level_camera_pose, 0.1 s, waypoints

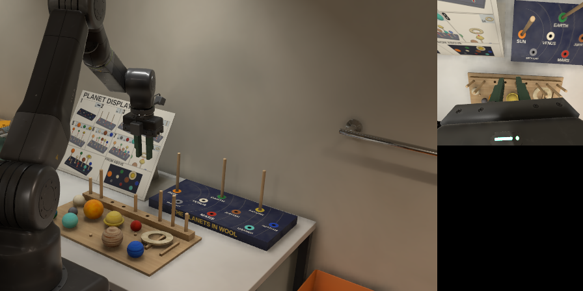R -183 547 1416, 4 100 8, 91 0 -41, 25. Base. Camera 731, 2 34 94, 100 -7 0
R454637604504600508591500459025 B500500500

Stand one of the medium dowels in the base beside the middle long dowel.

R429639604503600508590500457025
